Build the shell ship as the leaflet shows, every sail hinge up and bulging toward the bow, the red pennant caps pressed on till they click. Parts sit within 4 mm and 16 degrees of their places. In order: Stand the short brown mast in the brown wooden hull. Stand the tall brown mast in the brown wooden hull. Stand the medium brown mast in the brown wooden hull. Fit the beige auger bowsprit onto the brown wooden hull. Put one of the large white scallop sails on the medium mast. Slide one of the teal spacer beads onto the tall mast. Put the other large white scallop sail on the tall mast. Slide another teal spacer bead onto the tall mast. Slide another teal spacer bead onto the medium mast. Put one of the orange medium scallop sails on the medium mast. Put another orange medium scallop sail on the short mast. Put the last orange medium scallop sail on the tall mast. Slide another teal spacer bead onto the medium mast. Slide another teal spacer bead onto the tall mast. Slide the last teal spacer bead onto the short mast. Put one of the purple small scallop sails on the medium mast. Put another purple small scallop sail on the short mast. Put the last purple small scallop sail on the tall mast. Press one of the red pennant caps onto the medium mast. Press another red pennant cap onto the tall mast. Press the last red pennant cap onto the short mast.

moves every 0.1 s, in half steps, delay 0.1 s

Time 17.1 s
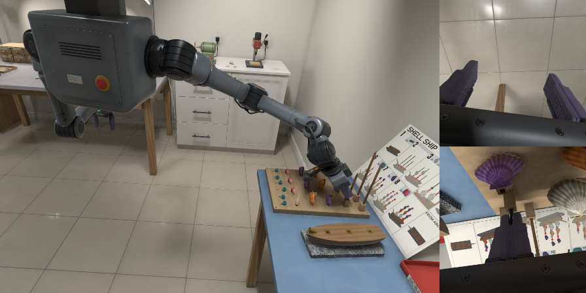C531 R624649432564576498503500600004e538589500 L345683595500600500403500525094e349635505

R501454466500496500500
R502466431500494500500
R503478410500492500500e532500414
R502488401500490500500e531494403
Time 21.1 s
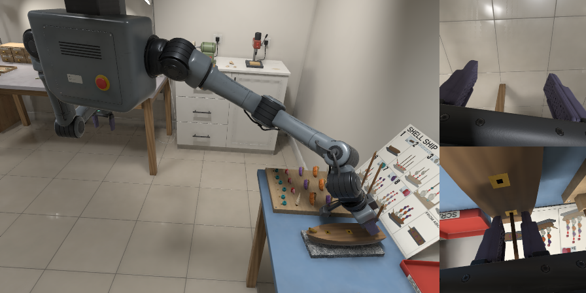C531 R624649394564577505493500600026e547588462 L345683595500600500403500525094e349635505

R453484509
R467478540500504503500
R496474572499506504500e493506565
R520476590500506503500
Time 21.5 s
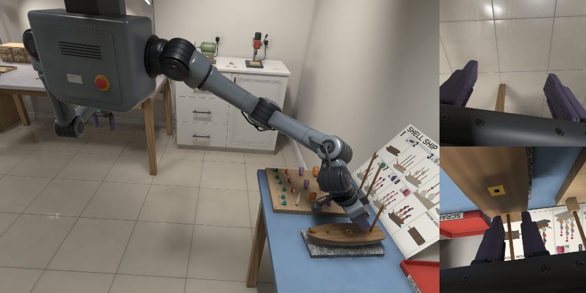C531 R618646397564577503494500600026e545592469 L345683595500600500403500525094e349635505

R530482590502508501500
R532488587501508498500
R532494587501508496500
R531500588500506497500e485478576
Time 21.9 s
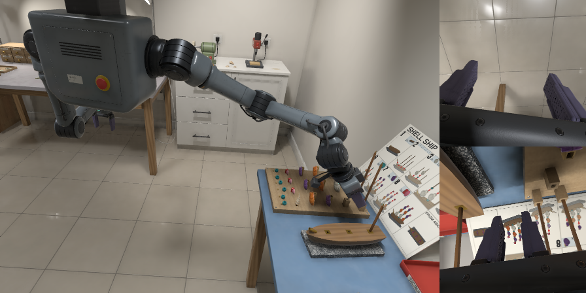C531 R623642417563578500500500600026e543590486 L345683595500600500403500525094e349635505

R529506587e483480565
R523512572e484488551
R513518555500500497500e487492538
R506512529
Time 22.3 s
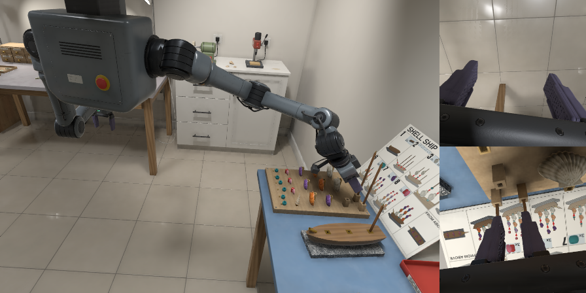C531 R630643435564577498503500600026e540586500 L345683595500600500403500525094e349635505

R501504508500500500500
hold
hold
R500500500
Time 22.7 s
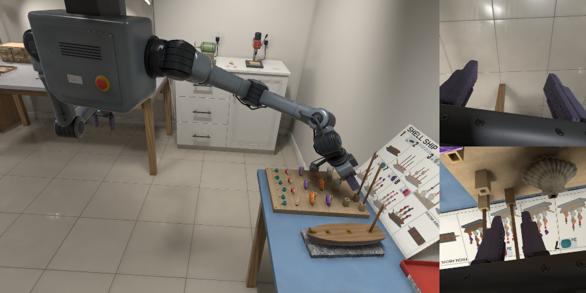C531 R630645439565576498503500600026e539586503 L345683595500600500403500525094e349635505

hold
R506506499
R518518499
R524526498
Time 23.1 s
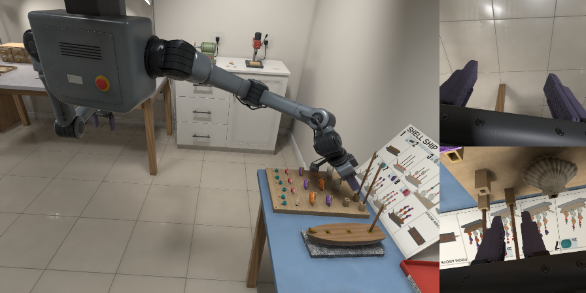C531 R631645439565576498503500600026e539586502 L345683595500600500403500525094e349635505

R523528500
R517522500500500500474
R510512500
R504506501
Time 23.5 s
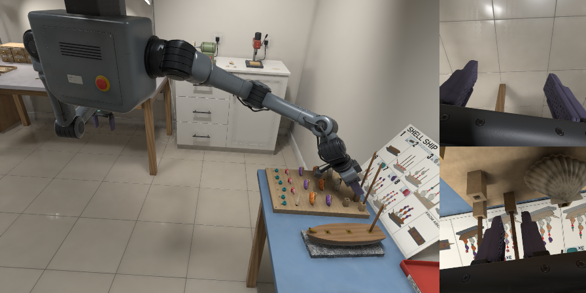C531 R636651439564576498502500600026e541586499 L345683595500600500403500525094e349635505

hold
hold
hold
hold
R500490500
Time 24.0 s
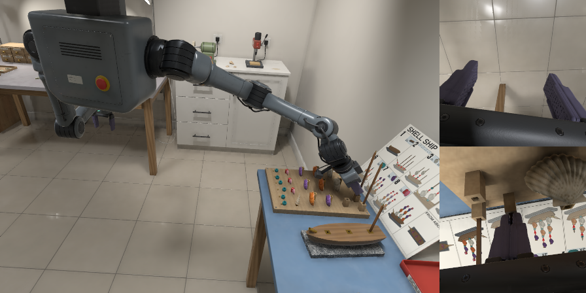C531 R636652439565576498503500600004e541586498 L345683595500600500403500525094e349635505

R500476500
R500460500
R498450496
R481452476500498500500e505494494
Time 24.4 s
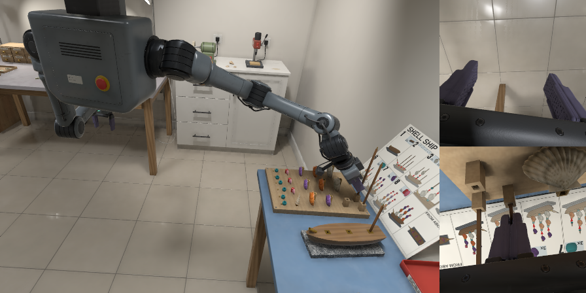C531 R636647439565576498503500600004e541585499 L345683595500600500403500525094e349635505

R462460451500494500500e507504480
R451472435500492500500e508516463
R445480426500492500500e507524450
R444486425502492501500e507526440
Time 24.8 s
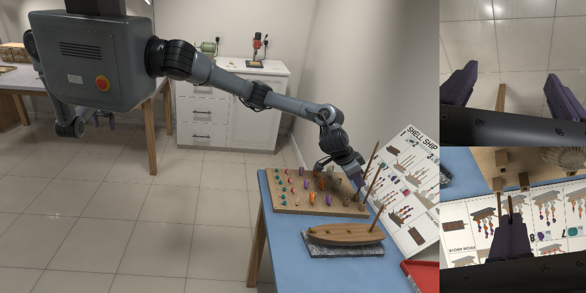C531 R629638430565576500499500600004e542587495 L345683595500600500403500525094e349635505

R445490423502494501500
R446494422499494502500
R447498420499494502500
R454504418e488540413
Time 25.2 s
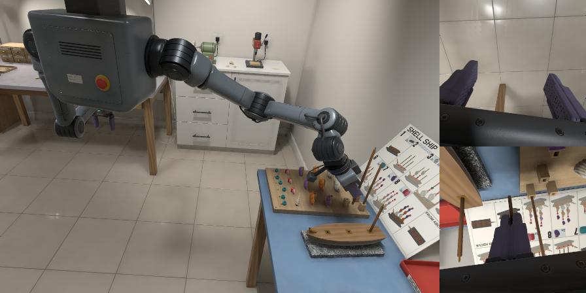C531 R617635413564577503494500600004e543593481 L345683595500600500403500525094e349635505

R461510418e477546420
R475518431e479532444
R487520448e493510470
R496514472e502498491
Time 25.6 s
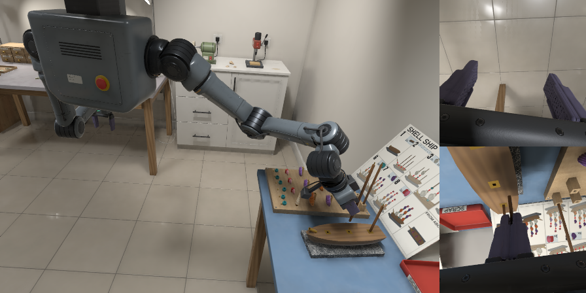C531 R608637396564577505492500600004e539601464 L345683595500600500403500525094e349635505

Re502498501
hold
hold
hold
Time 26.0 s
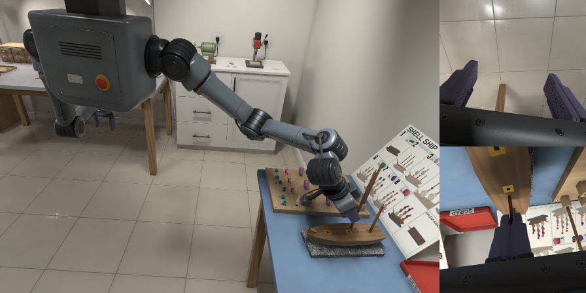C531 R608639392564577504493500600004e539601463 L345683595500600500403500525094e349635505

R500504500501500498500
R500510500
R500512500
R499512502
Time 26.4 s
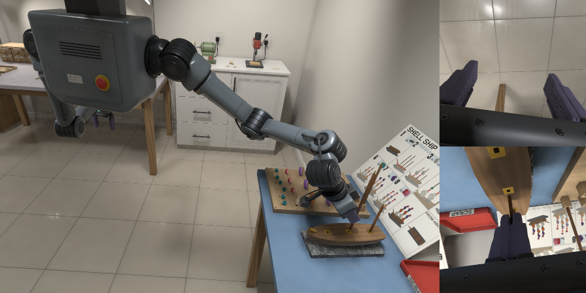C531 R608640392564576505493500600004e539600463 L345683595500600500403500525094e349635505

R500510500
R500510500
R500510500
R500512500
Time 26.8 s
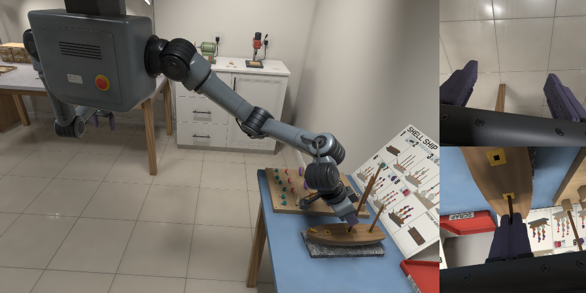C531 R608642392564576505493500600004e540600464 L345683595500600500403500525094e349635505

R502516501
R502512501
R500510503
R499510502
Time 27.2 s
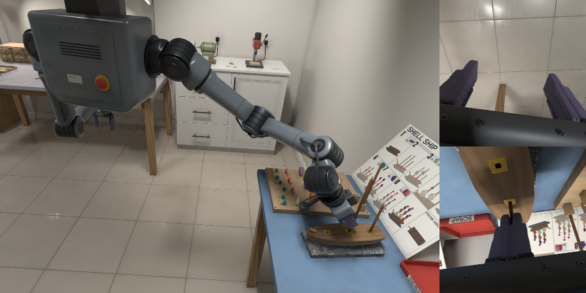C531 R608645392564576505493500600004e540599465 L345683595500600500403500525094e349635505

R500512500
R502512501
R502512501
R502510501500500500522
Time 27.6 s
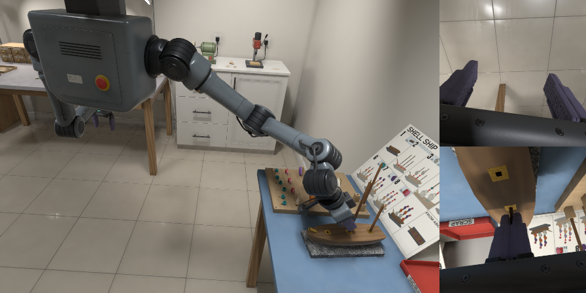C531 R608647392564576505493500600004e541598466 L345683595500600500403500525094e349635505

R500508500
hold
hold
hold
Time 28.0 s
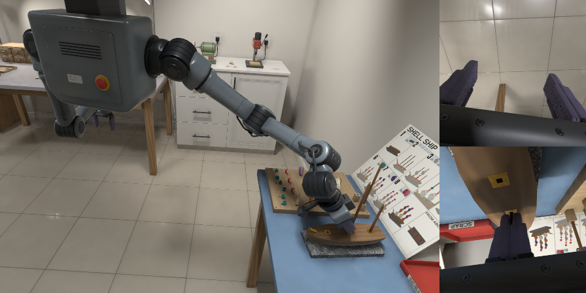C531 R608649392564576505493500600006e541598466 L345683595500600500403500525094e349635505

hold
hold
hold
hold
R473488500
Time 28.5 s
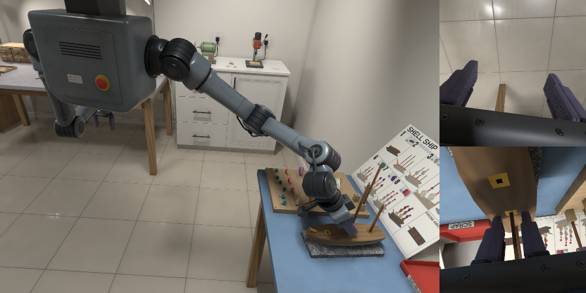C531 R608649392564576505493500600026e541598466 L345683595500600500403500525094e349635505

R452476504
R466474532500502500500
R499474562500504500500
R533480580500506500500
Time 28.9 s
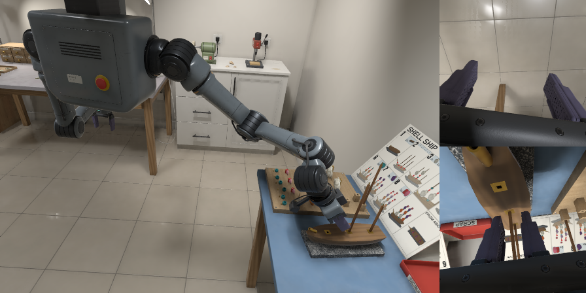C531 R601645395564576504494500600026e535605468 L345683595500600500403500525094e349635505

R554490581500506500500
R563496575500506500500
R564500571500506500500
R568504566500506500500
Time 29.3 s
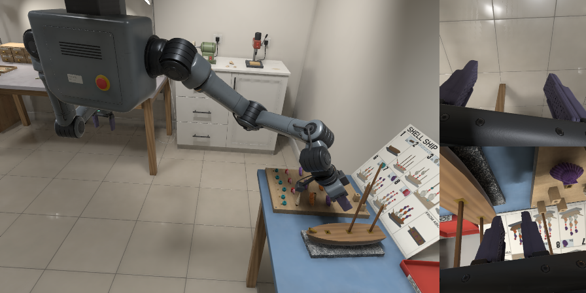C531 R611642412564577501498500600026e537600484 L345683595500600500403500525094e349635505

R571506561500506500500
R565508547
R551510529501502498500
R528506513
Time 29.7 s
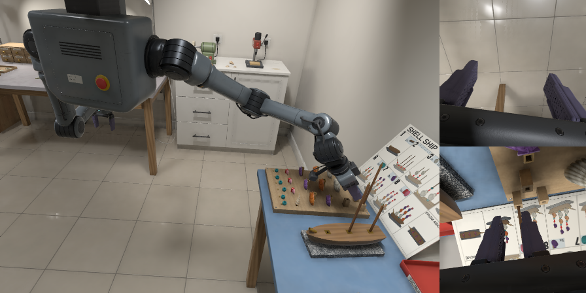C531 R626644426564577498502500600026e540591493 L345683595500600500403500525094e349635505

R508502503
hold
hold
hold
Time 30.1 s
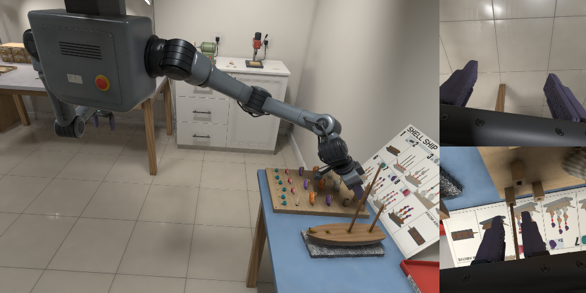C531 R630644427565576499503500600026e541590493 L345683595500600500403500525094e349635505

hold
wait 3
R511514498
R521526498499500502500
R524528498
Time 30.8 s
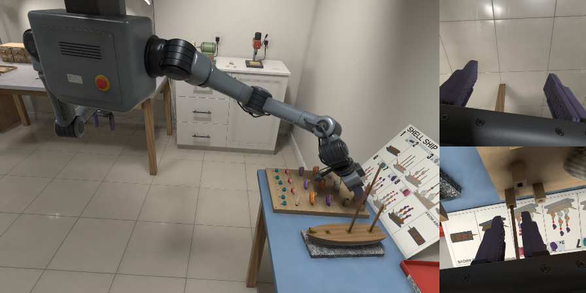C531 R632647427564576499503500600026e541590493 L345683595500600500403500525094e349635505

R523526500500502500474
R516518499
R507510500
hold
